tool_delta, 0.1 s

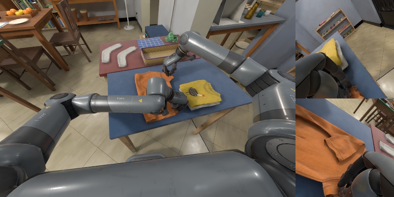R 143 439 507, 15 99 -1, -99 15 7, 0, tips 17 43 122, 24 55 124, 6 55 124, -13 51 121. L 159 464 259, 11 99 2, -96 11 -24, 0, tips 17 -43 121, 24 -57 125, 6 -56 124, -13 -51 121. Camera 498, 0 82 57, 100 0 0

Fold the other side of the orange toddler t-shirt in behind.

R505514486506498491500t502513495i499491497m500497499r500500500 L500505495504500500500t502488495i499511496m500503499r500500500
